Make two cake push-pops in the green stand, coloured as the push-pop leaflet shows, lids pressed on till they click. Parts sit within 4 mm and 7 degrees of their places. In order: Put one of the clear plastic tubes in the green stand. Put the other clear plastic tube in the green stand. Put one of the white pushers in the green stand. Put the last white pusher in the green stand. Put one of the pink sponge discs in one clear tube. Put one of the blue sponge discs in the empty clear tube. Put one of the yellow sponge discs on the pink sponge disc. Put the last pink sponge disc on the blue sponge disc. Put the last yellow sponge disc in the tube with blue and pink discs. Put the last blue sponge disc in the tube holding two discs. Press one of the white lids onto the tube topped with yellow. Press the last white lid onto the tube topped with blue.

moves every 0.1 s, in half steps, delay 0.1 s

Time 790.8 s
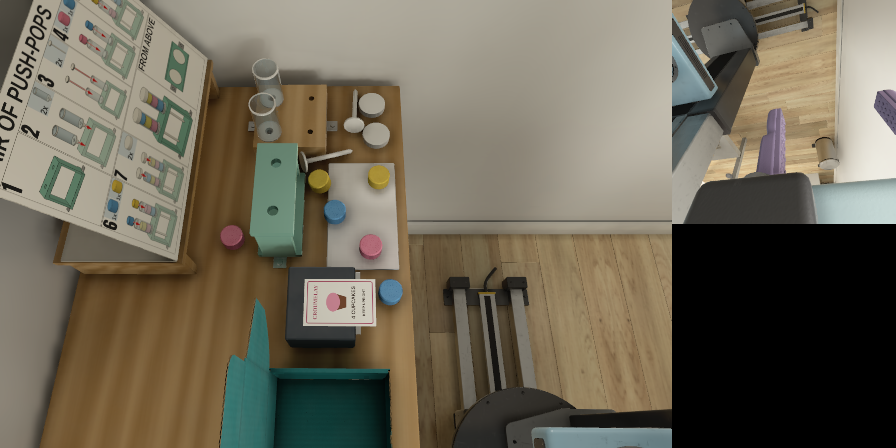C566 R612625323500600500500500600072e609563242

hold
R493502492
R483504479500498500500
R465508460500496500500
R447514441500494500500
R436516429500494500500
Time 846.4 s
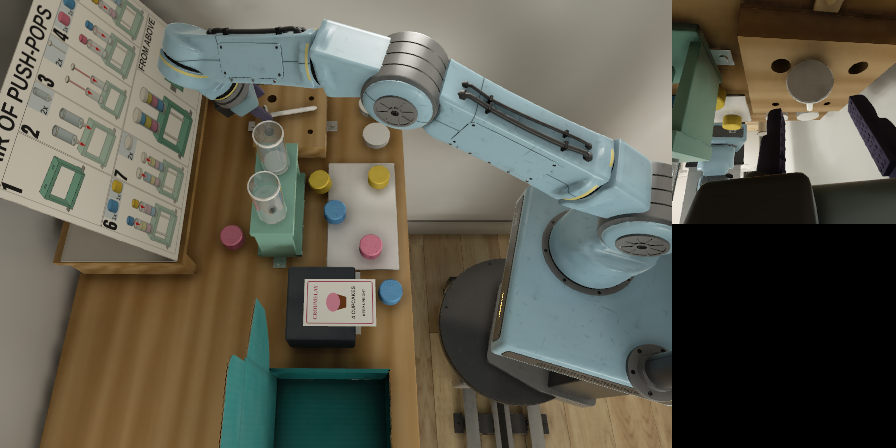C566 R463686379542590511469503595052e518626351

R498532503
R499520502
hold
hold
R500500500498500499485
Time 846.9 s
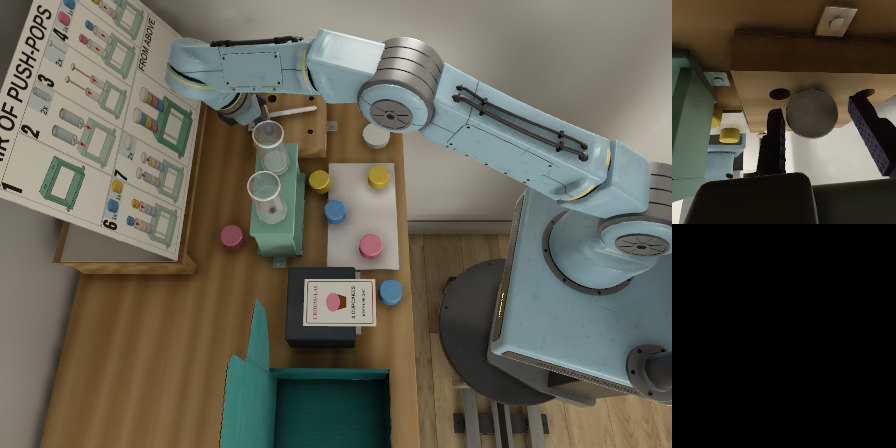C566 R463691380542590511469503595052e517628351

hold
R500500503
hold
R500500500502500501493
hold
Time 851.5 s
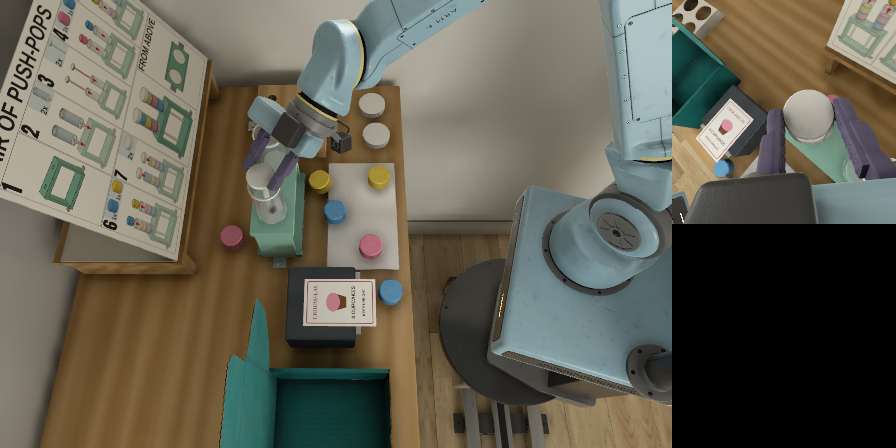C566 R472650324446557438426502567040e569578363

R500516500
hold
hold
hold
hold
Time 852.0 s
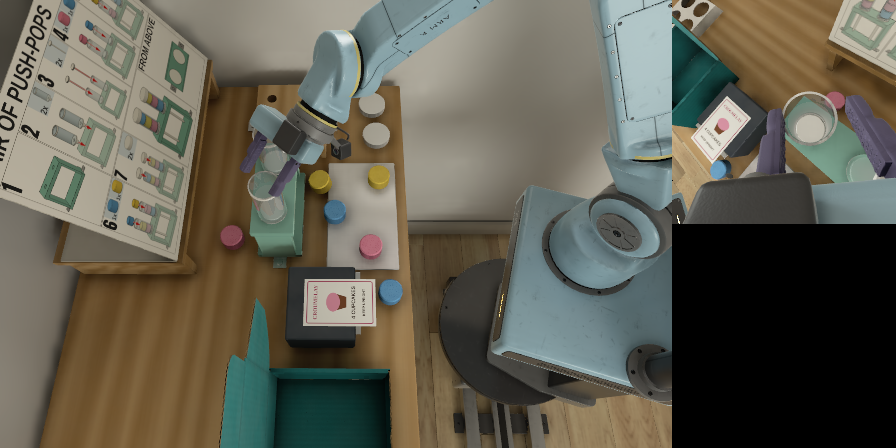C566 R472653324446557438426502567050e568579363

R505486497501500498500
R514472496504502495503
R529468492511504486500
R540472491516504477500
R550482488519506472500
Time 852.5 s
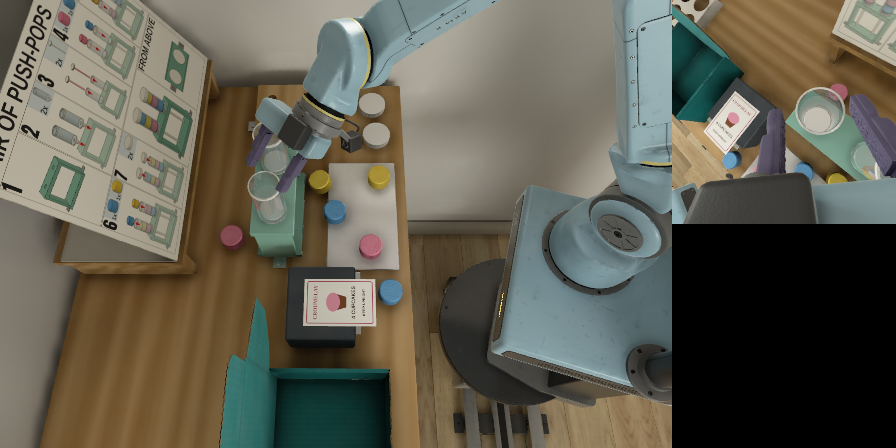C566 R478647322451566443427505569053e573572352

R555494492521508470500
R559514490522510472500
R560536489522508472500
R563558488522508472500
R565572488524510473500
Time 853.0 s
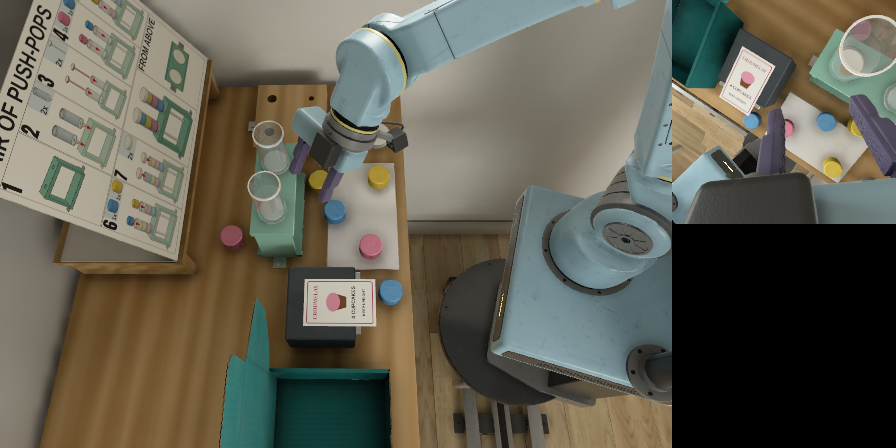C566 R493653320467586462435509576053e580566337

R564582487524510473500
R558584487523510475500
R551590490525510474500
R547592489525510474500
R535590492524510476500
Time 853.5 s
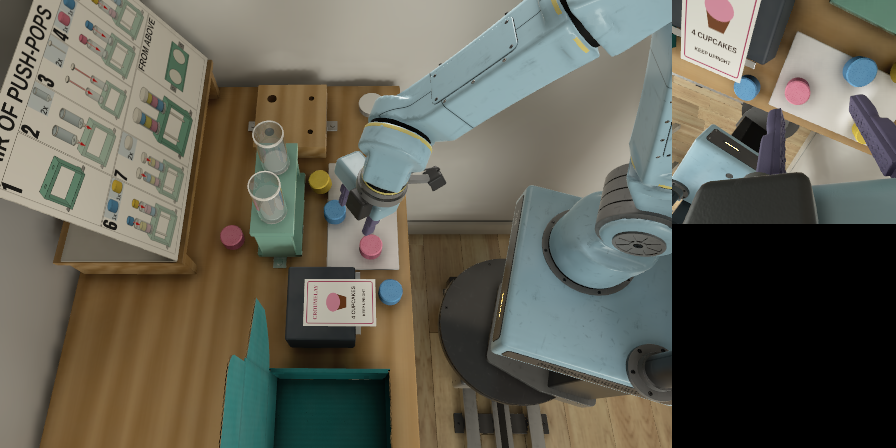C566 R509676316487598485445505583053e572568330

R527590495524510479500
R517570495520508485500
R511548496513504490500
R506522499507502495500
R500506500
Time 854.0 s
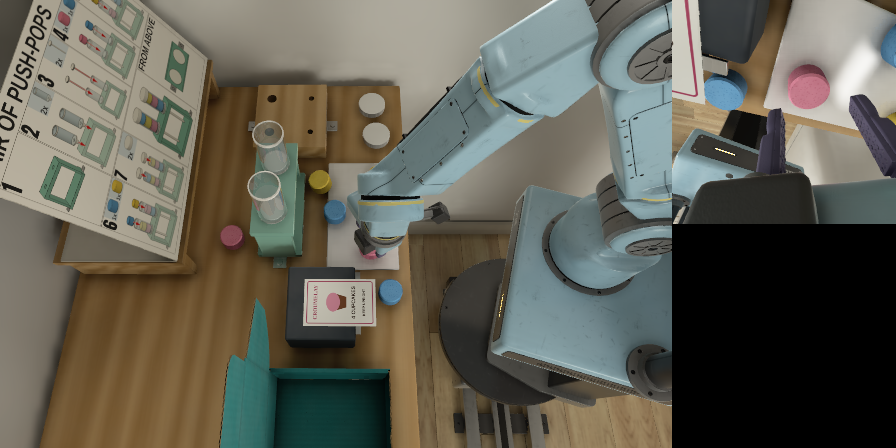C566 R513692315499600500450500587053e558574323

R500500500
hold
R500502500
R500510500
R500522500500500497500
R499528502
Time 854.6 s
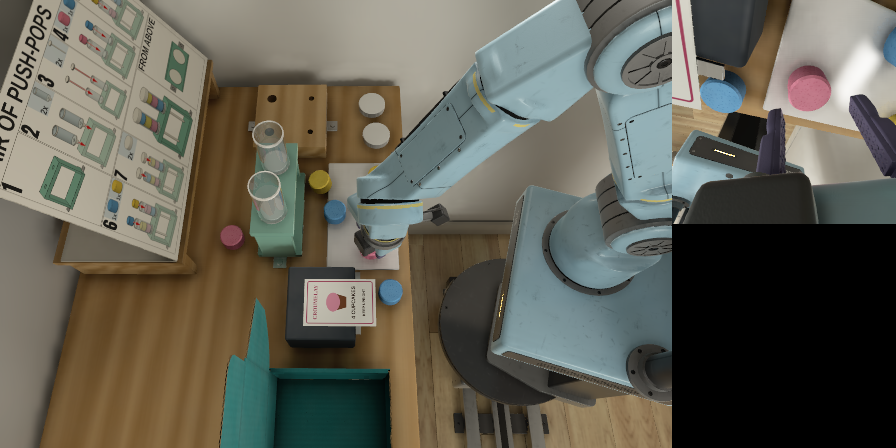C566 R513694316499600500450500587053e556575323

R498530503500500500500
R498528503
R498522503
R499512504
hold
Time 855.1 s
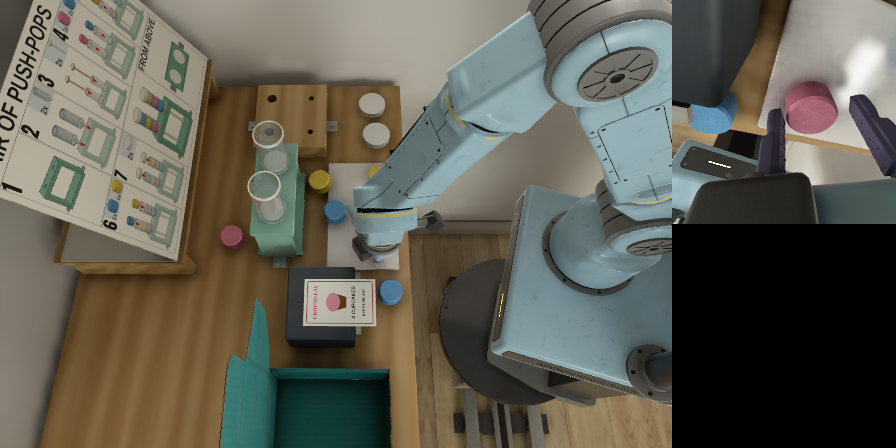C566 R512701316500600500451500587053e551578323

R500500500
R500500500500500500484
R500500500
R500500500
hold
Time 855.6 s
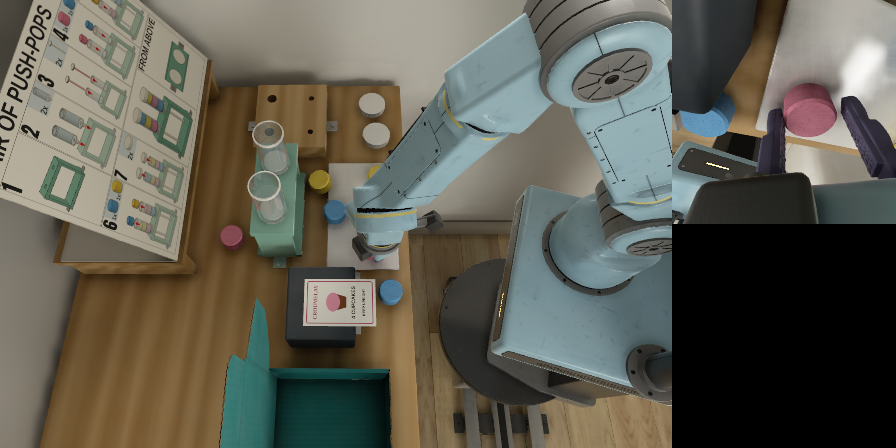C566 R512701316500600500451500587040e551578323

R500500500500500500494
hold
R500500500500500500507
R500500500500500500508
hold
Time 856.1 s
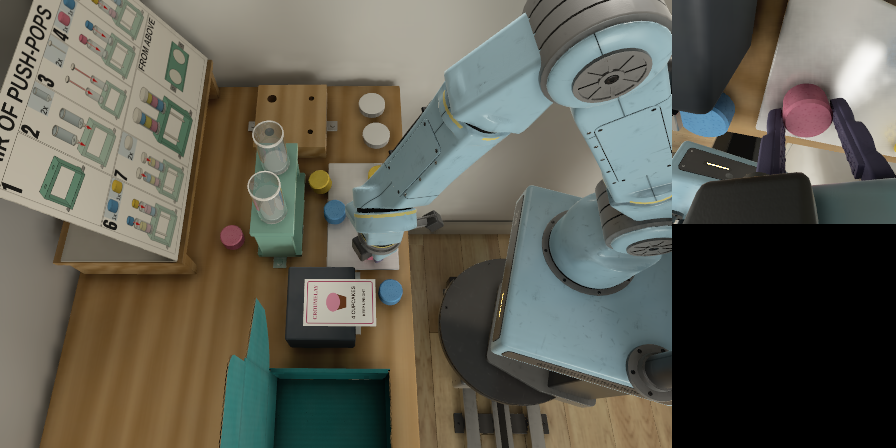C566 R512701316500600500451500587038e551578323

hold
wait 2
R497484500
R493462502
R481436505
R468420508
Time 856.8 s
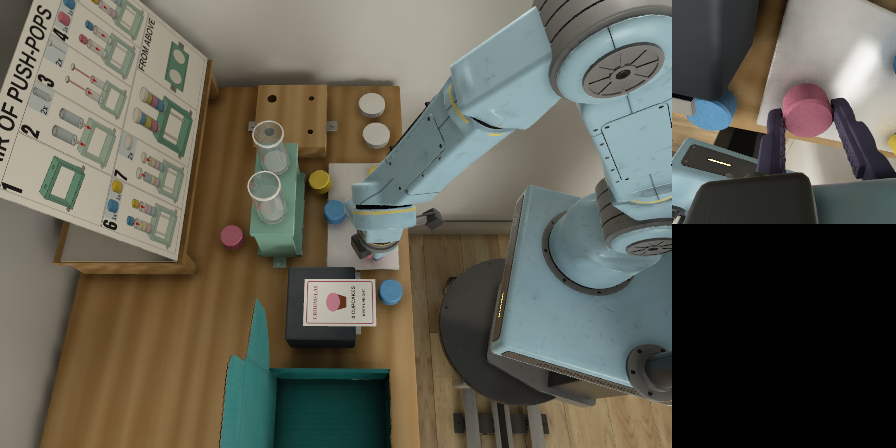C566 R511696317500600500451500587038e556575324

R461408510
R461404510
R459404511
R457406509
R454408510
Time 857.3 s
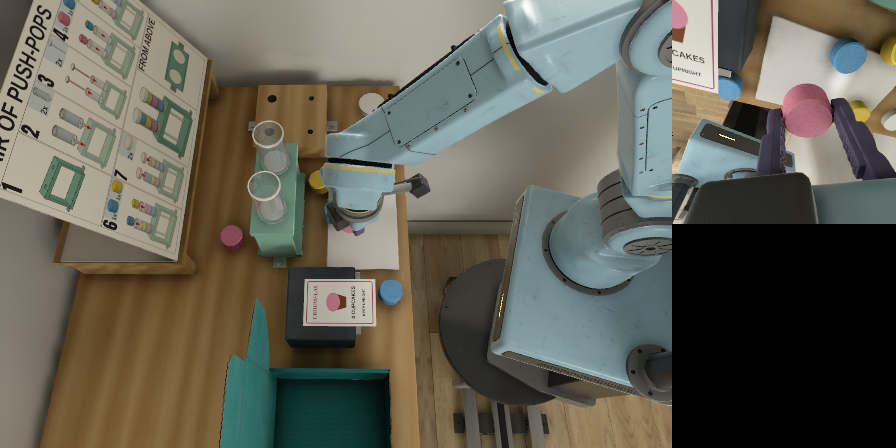C566 R501670319500600500451500587038e566570325

R449408510
R440414509
R430426508
R419456510
R414488509
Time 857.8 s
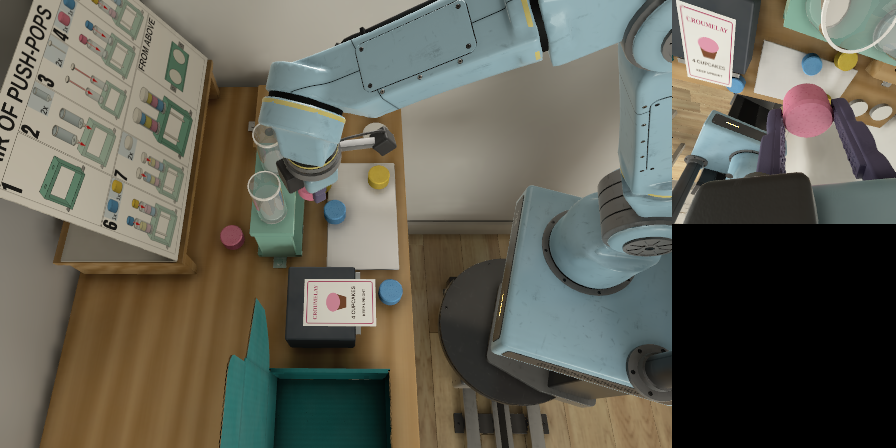C566 R485648322500600500450500587038e561572326

R425508508
R452516506
R479510504
R492504501
hold
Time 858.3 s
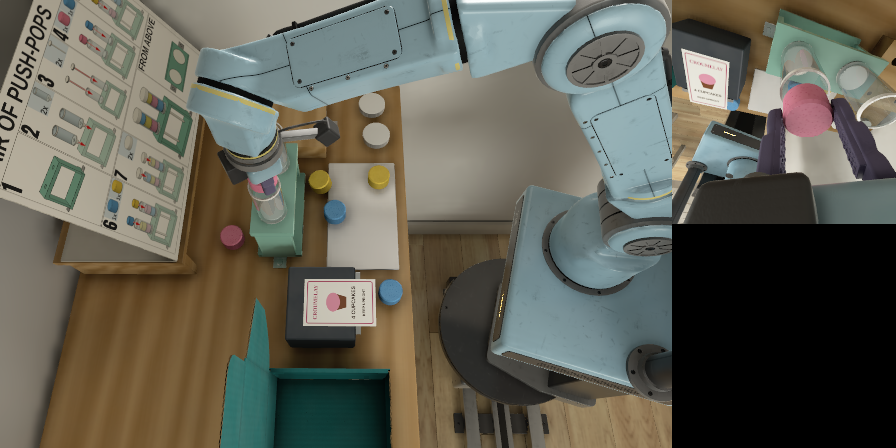C566 R471649324500600500450500587038e550579327

hold
R502512501503500500500
R502522501
R500526500
R500524500502500501512
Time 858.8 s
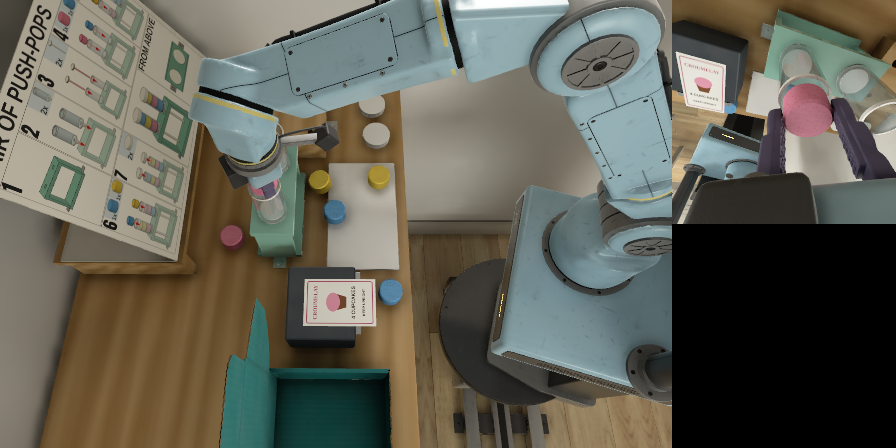C566 R471653324500600501450499587038e550579327

R500514500
hold
R500500500
hold
hold
R506486499500502500500
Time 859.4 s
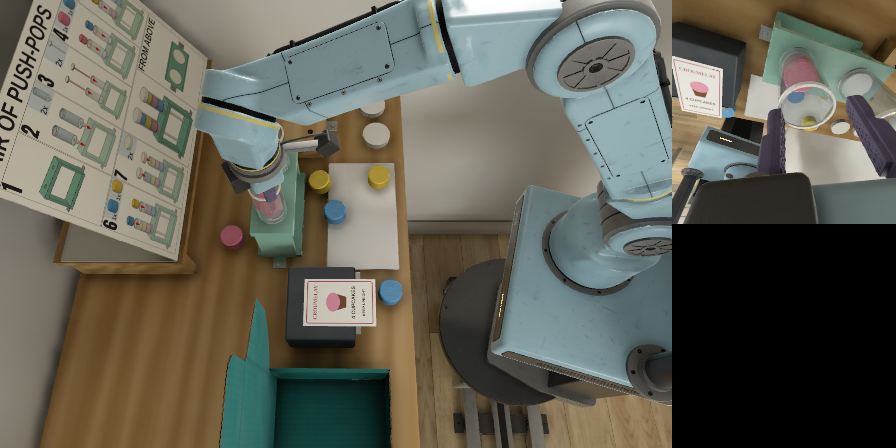C566 R471655324500600502450499587050e549579327

R515474497500506500500
R536478500500516500500
R555496505498526499500
R564526509497532500500
R561554510499532502500
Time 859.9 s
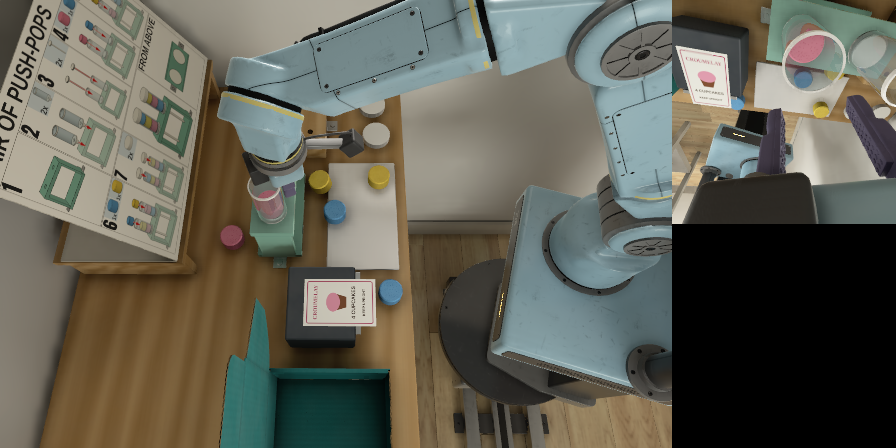C566 R482653324500600501467499594050e559574326

R549578513500530500500
R538590517500528500500
R526596518500524500500
R521596519500522500500
R515594520500518500500
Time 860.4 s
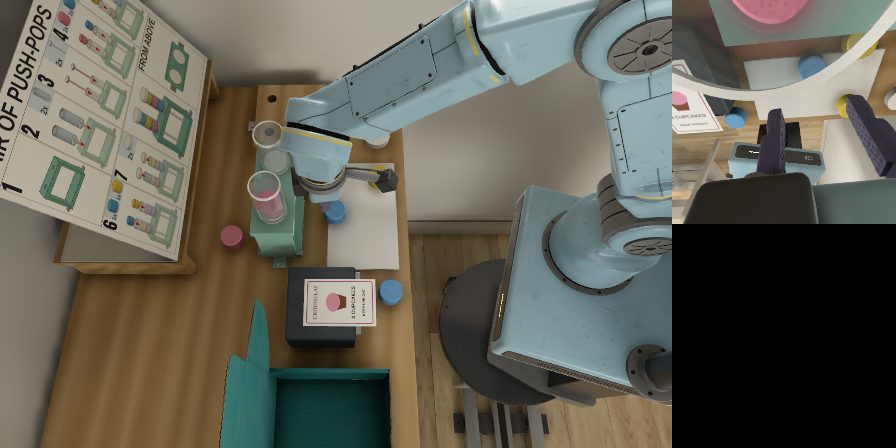C566 R492677329500600500491500600050e556575327

R511586519500516500500
R507568513500512500500
R504542508500508500500
R502520504
hold
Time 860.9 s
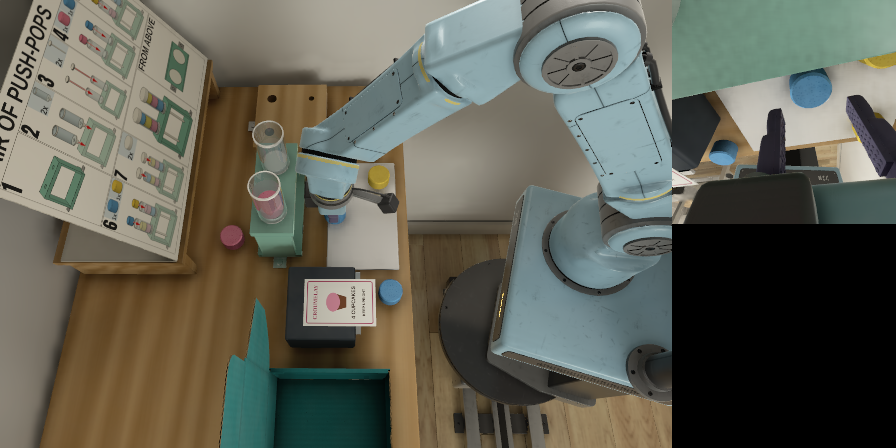C566 R493692332500600500501500600050e548581329

hold
R500500500
R500502500
R500512500
R502520501
R500526503
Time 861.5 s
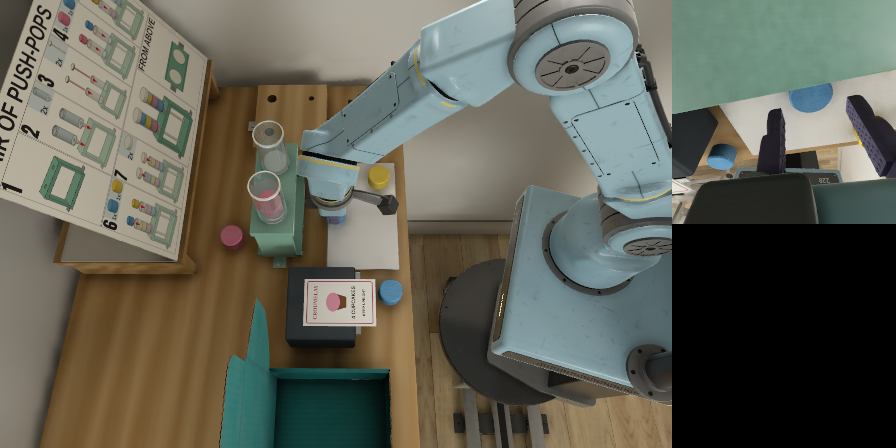C566 R494695332500600500501500600050e547582329

R502528504
R502528504
R499522504
R500512503
hold
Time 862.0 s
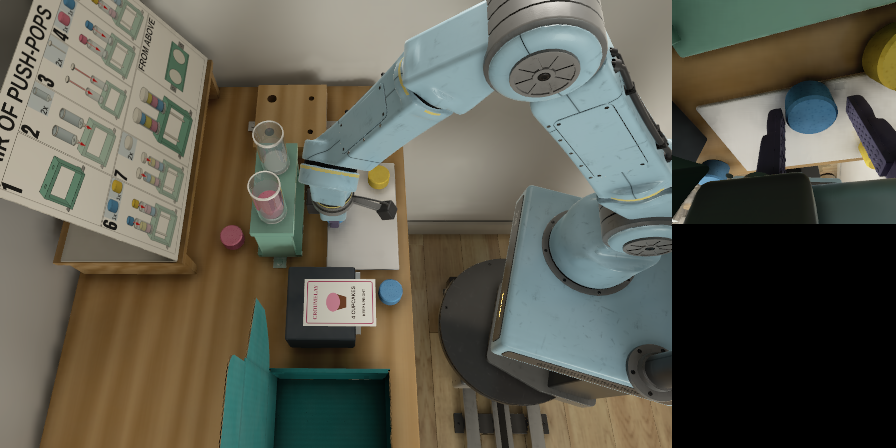C566 R494701333500600500501500600050e543585330

R500500500
R497498500500500500487
hold
R500500500
hold
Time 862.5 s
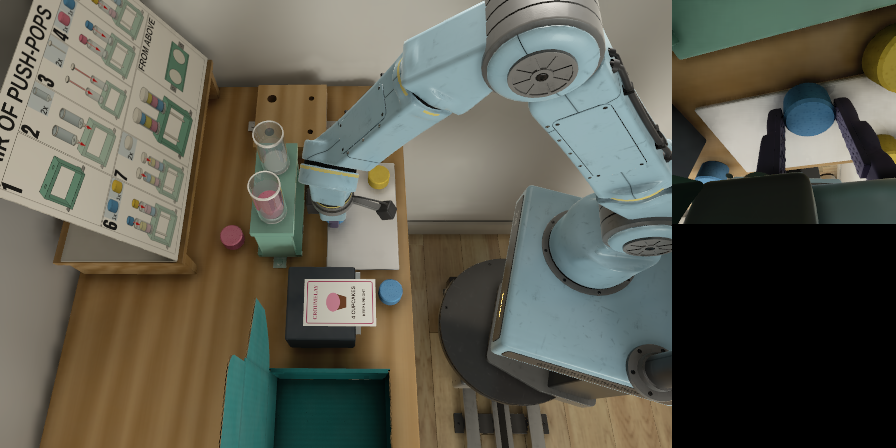C566 R494701333500600500501500600039e543585330

R502500501500500500495
hold
R500500500500500500507
hold
hold
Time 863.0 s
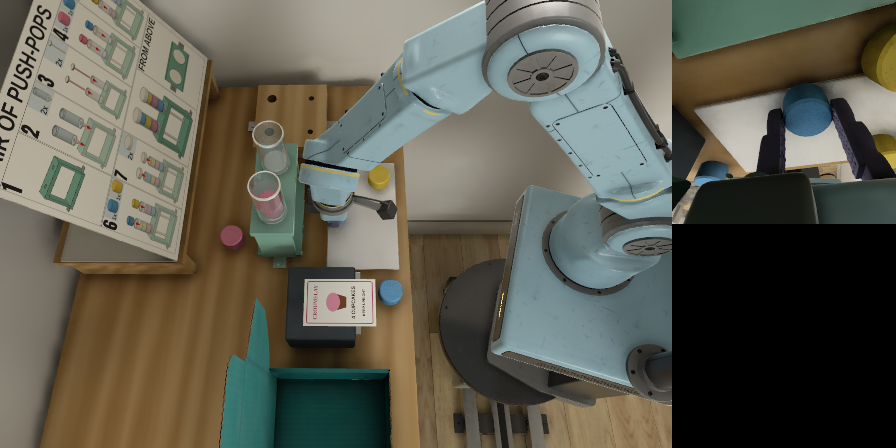C566 R494701333500600500501500600038e543585330

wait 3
R500484500
R500464500
R496436502
R492416501
R492406501
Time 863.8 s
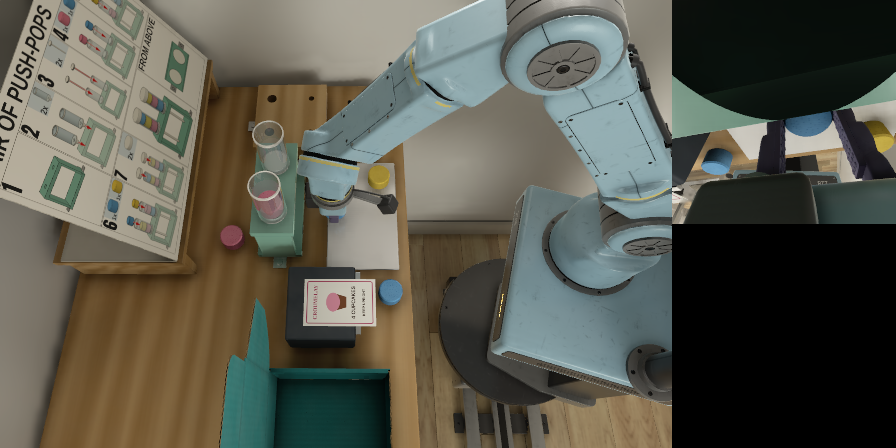C566 R493691333500600500501500600038e550579329

R492400501
R490398503
R488398503
R482398506
R474404510
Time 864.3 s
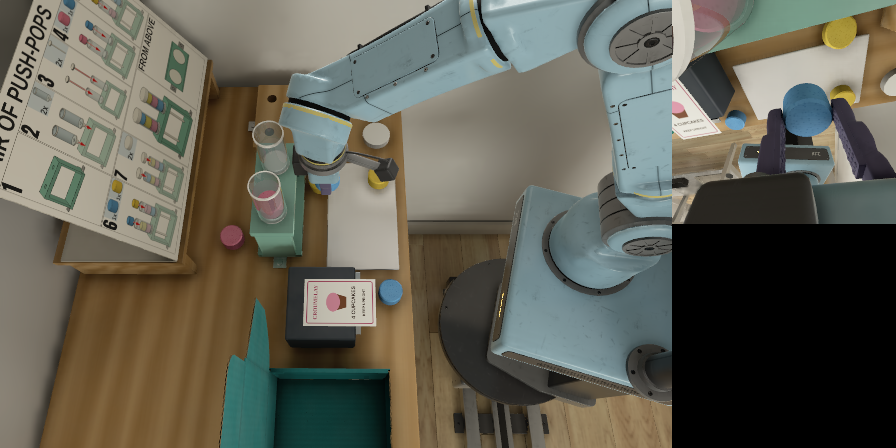C566 R490664334500600500501500600038e562572328

R458416521
R441434530
R429468538
R424496542
R437512535
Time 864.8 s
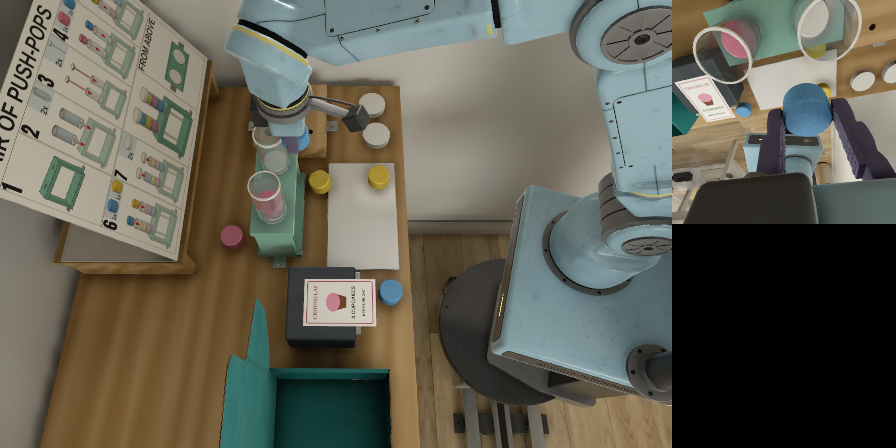C566 R476646341500600500501500600038e553578331

R460516522
R483510512
R493506505
hold
hold
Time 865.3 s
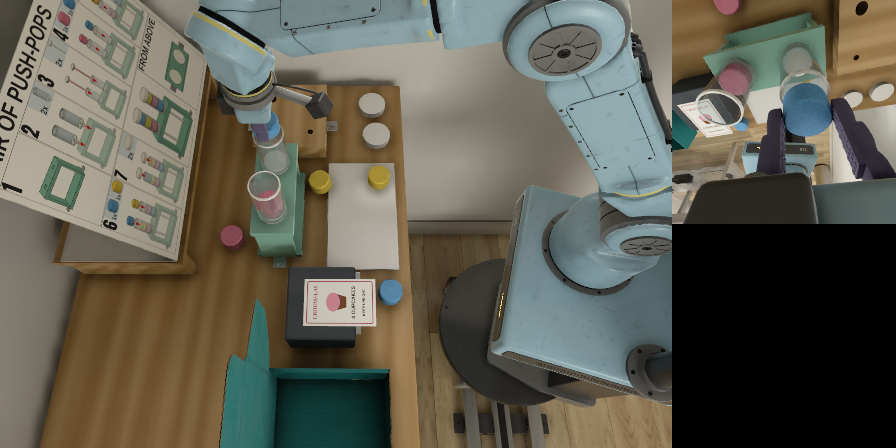C566 R469649345500600500501500600038e548581333

R502510501503500500500
R502522501
R500526500503500500500
R499524502502500501512
R500514500
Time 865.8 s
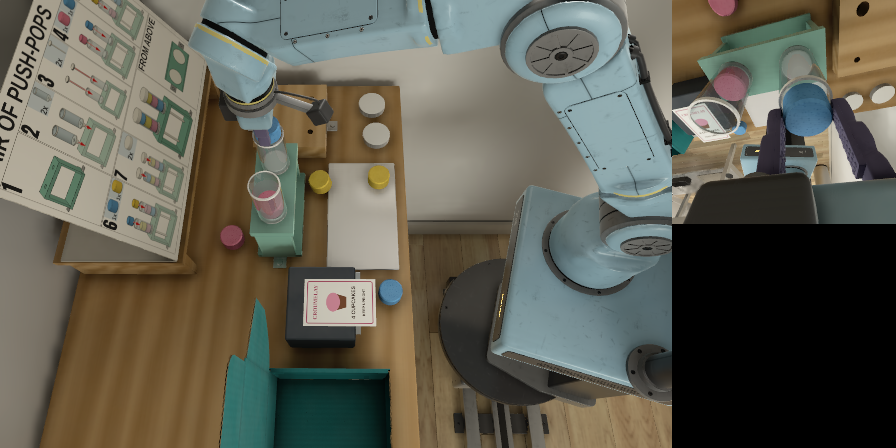C566 R469653345500600502500498600038e547582333

hold
hold
hold
hold
R507486498
